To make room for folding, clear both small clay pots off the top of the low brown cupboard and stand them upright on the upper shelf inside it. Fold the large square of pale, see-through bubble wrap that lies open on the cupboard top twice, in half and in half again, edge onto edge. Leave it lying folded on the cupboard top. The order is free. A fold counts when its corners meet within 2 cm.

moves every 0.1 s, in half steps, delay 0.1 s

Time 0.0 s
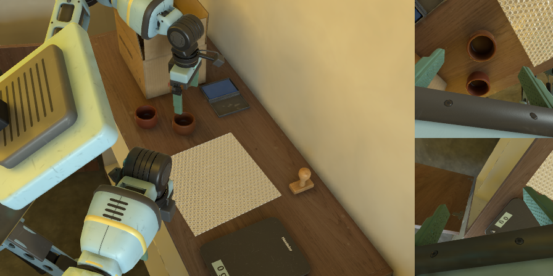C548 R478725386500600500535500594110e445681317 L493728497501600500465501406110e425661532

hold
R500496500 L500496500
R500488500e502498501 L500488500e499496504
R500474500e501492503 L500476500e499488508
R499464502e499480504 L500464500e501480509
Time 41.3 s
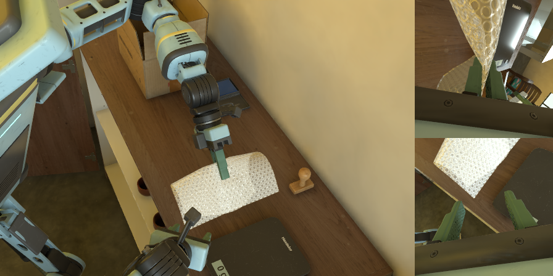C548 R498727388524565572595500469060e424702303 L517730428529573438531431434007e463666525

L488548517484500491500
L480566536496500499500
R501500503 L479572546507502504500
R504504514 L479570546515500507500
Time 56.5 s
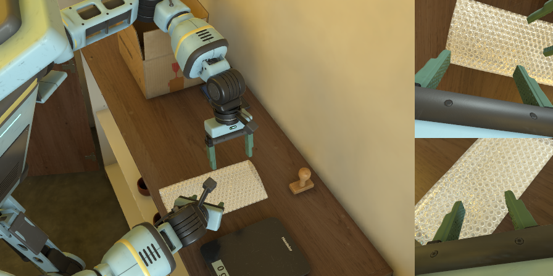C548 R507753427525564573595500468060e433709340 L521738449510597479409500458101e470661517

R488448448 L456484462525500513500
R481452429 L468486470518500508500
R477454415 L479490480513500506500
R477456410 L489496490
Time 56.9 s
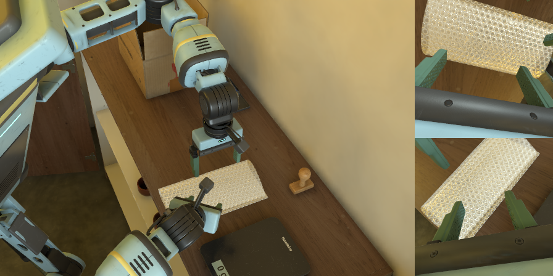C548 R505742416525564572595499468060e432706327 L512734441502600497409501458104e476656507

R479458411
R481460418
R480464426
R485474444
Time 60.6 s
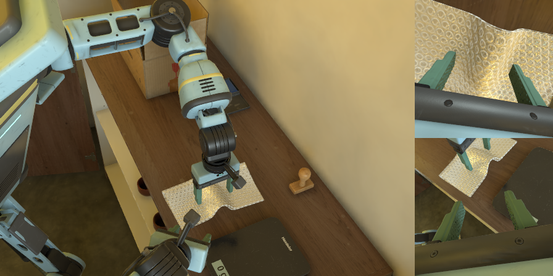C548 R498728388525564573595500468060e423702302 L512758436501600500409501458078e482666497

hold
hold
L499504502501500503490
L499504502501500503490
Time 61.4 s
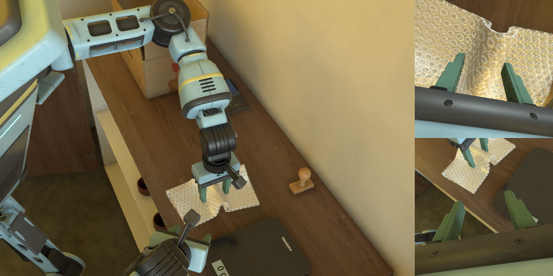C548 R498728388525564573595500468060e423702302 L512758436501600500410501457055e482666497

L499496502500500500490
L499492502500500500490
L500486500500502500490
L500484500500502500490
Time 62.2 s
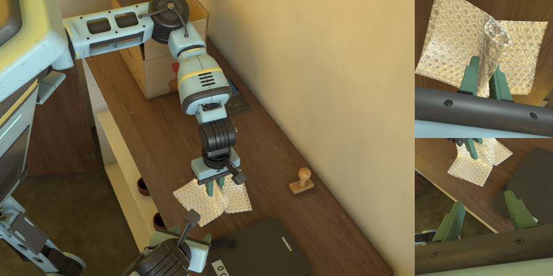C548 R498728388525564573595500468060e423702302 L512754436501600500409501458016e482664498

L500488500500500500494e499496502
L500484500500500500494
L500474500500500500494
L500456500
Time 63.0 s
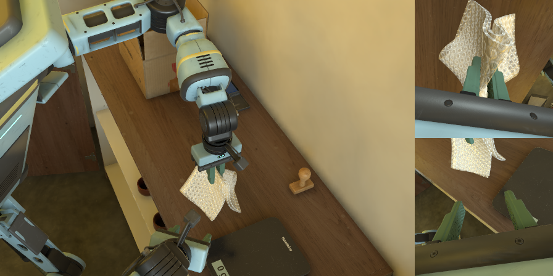C548 R498728388525564573595500468060e423702302 L512740436501600500409501458011e480658501

L500468500e498484499
L500484500e499486497
hold
hold
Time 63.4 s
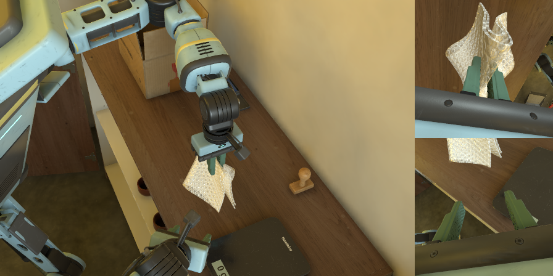C548 R498729388525564572595500468060e423702302 L512732436501600500409501458011e479654502

hold
hold
hold
hold
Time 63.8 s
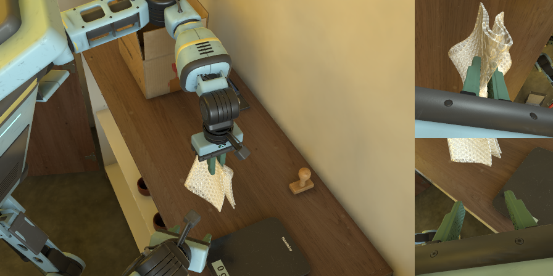C548 R498728388525564573595500468060e423702302 L512732436501600500409501458011e479654502

hold
L503500499499494502500
L503498497499488502500
L505498497497480501500
R500500500500500500470 L507498498496472501500
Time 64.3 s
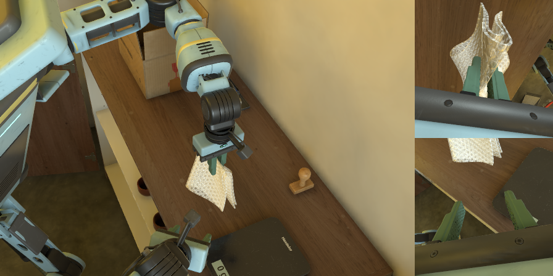C548 R498728388525564573595500468060e423702302 L512732436500600500412500452011e479654502

R501500503 L509498497496466501500
R501500504500502500500 L509498497496462501500
R503502505500504500500 L508496496495462503500
R503502505500504500500 L509496497495462503500
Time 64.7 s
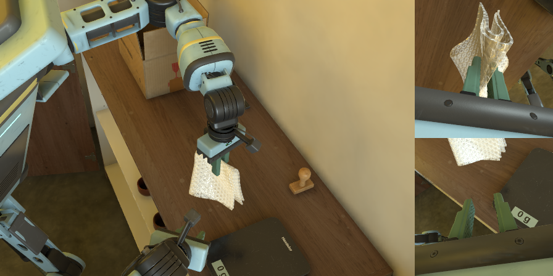C548 R498728389525564572594500467030e423702303 L514731435500600496427497432011e479655502

R503502509502504501500 L509498497496462501500e501496498
R503502509503506499500 L509498497496462501500
R505502510501506498500 L510496495496462501500
R506502513501506498500 L510496495496462501500
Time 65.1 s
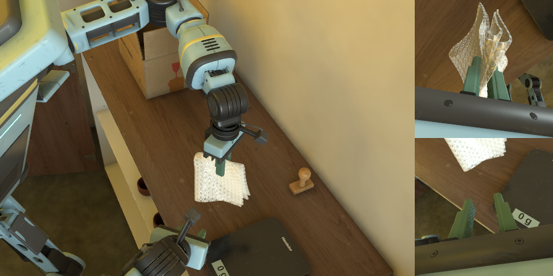C548 R499729390528563572593500464030e423703303 L516731434500600492449494414011e479655503

R508502515503508499500 L509498497496462501500
R508504515503510499500 L511498497493462502500
R507504517501510498500 L511496497493462502500
R508504520501510498500 L511496497496462501500e501496498
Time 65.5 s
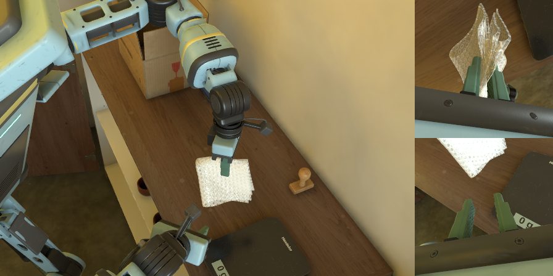C548 R500730394533562571591499458030e424704305 L518730433502599488475489404011e478655503

R508504520503512499500 L509496497496462501500e501494496
R509504518503512499500 L509498497496462501500e501496498
R509502518503512499500 L509498497496462501500e501498498
R508504520503510499500 L511496497495462503500e501498498
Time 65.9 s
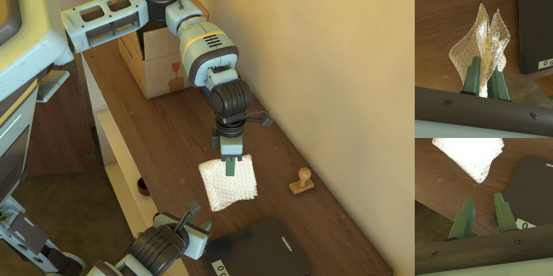C548 R502731398540561568587499450030e425705307 L521729433505599486503486401011e478654503

R508502520503510499500 L512494496493462502500
R509508518503512499500 L509498497496462501500
R508504520503512499500 L511498497496462501500
R508504520503512499500 L511496497494464500500
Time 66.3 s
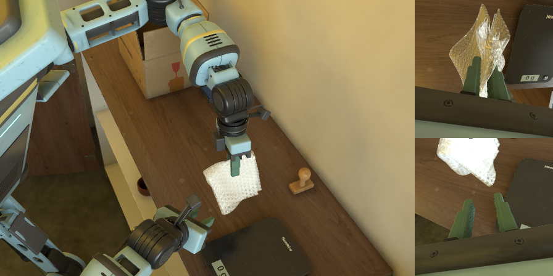C548 R504731402546559566582499443030e425707310 L523729432508598484531482406011e478654504

R509504518501512498500 L514498496488466498500
R508504520501510498500 L519500494483472494500
R508504520503510499500 L521502492477482488500
R509504518503512499500 L524504491470492482500
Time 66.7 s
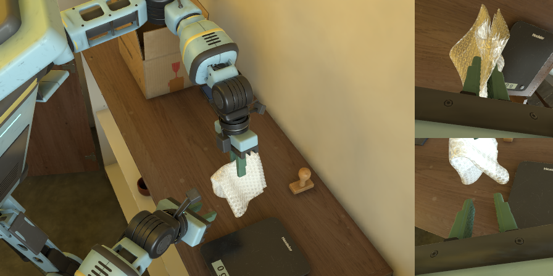C548 R506732406552558563578499437030e426709315 L527728431515596476550472418011e477655505

R508504520503512497500 L524506491466498481500e477518539
R508504520503512497500 L526504492466500481500
R509502518503512499500 L526502492467500479500
R510502516503512499500 L525502494467500479500
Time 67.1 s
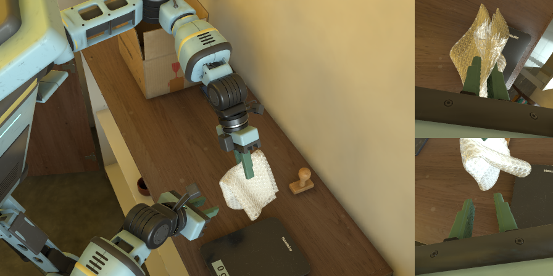C548 R508733410558556559572499430030e425713320 L532729429528585455546447429011e473659512

R509504518503510499500 L523502493467500479500
R508504515501508498500 L522506497469500479500
R506502513501508498500 L510526509474498483500
R504502512501508498500 L496548524481498487500
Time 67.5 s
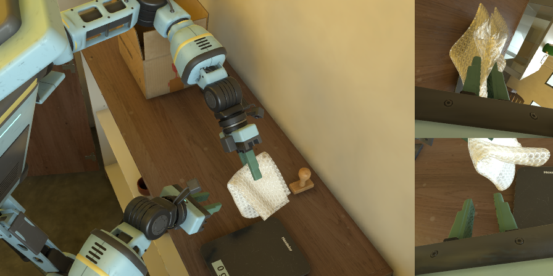C548 R510734413563554555567499425030e425715325 L537730428540567438536426443011e469665518

R504504512500508500500 L481564538495500496500
R505502510502506501500 L474572546505500504500
R504502506503504499500 L471572543514500509500e494508506
R503502505501504498500 L474566540517502512500e500502500
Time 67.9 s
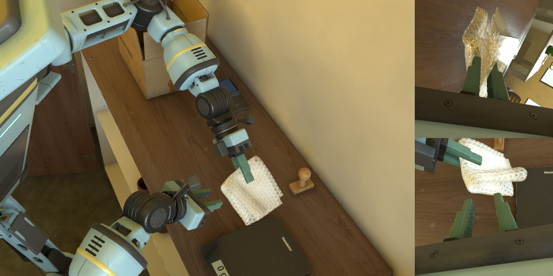C548 R511734416566554553563500422030e425717329 L532745437541565436535424445011e465671522

R503500505500504500500 L482550530516502509500
R503500505 L484540522512500508500
L492524512
L499506504503500503500
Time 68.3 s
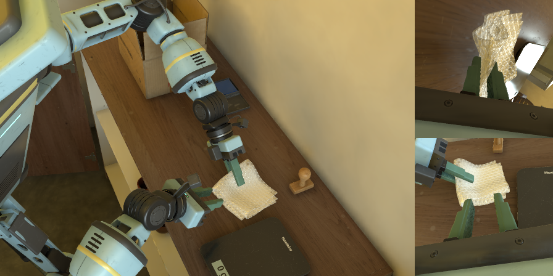C548 R511735417567554551561500421030e425718331 L529755442536574443540433438011e465672522

hold
hold
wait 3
R501498498
hold
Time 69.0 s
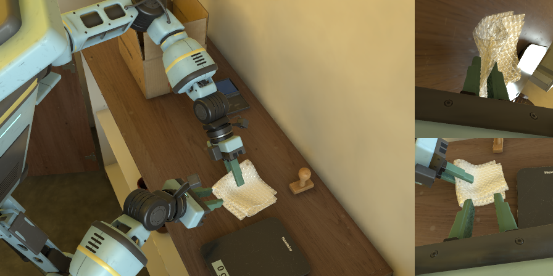C548 R511735417567554551561500421030e425718331 L529755443535574444540433437011e465672522

hold
hold
R515502507
R532506517 L500502500
R558510529
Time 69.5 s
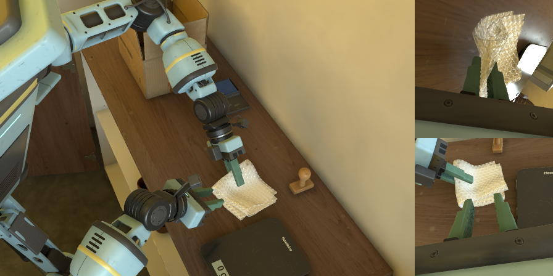C548 R512735417567554551561500421030e426717331 L529755443536574444540433437011e465672522

R572516538
R563534533
R541552522
R520556511
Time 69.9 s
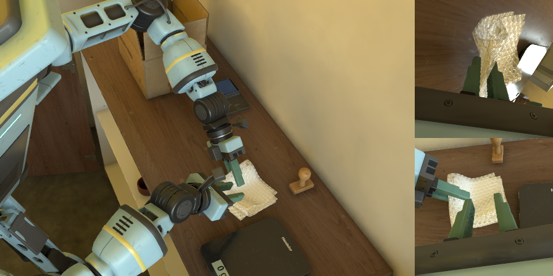C548 R525739424567554552561500421030e431711344 L529755443536574443540433437011e466672521

R503550505
R493542502
R491534503
R493520502
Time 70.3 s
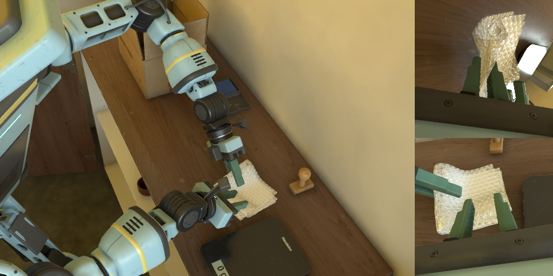C548 R527749425567554551561500421030e431713349 L529755443535574443540433437011e465672521

L500500500
hold
hold
L500500500500500500514
hold
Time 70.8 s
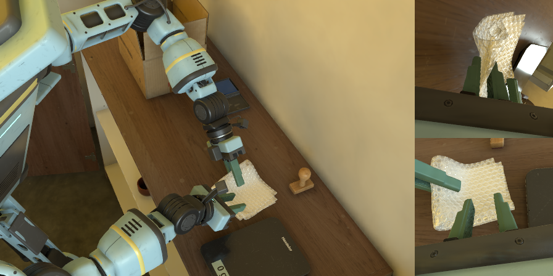C548 R526752426567554551561500421030e430714349 L529755443535574443540433437011e465672521

hold
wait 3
L499498502
L494486511
L487472519
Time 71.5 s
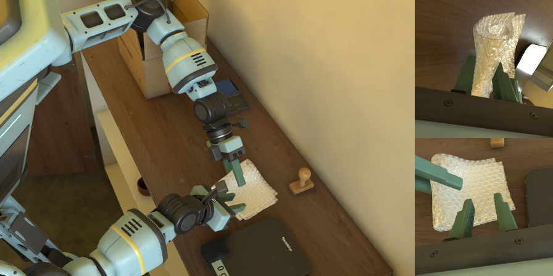C548 R526752426567554551561500421030e430714349 L529755443535575444540433437025e465672522

L479458531502500501500
L476452534507500504500
L483458526516500509500
L491470516524500516500
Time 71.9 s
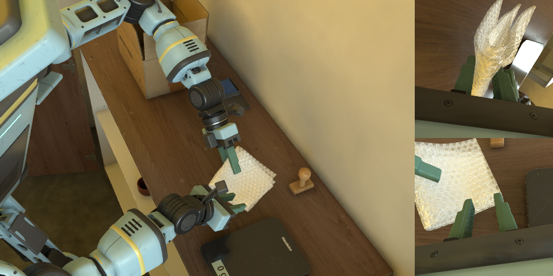C548 R526752426567554551561500421030e430714349 L525747449535576445541435436025e458669528

L495476509529500520500
L496478507532502519530
L496480505531508514500
L496484501527516509500e528478473
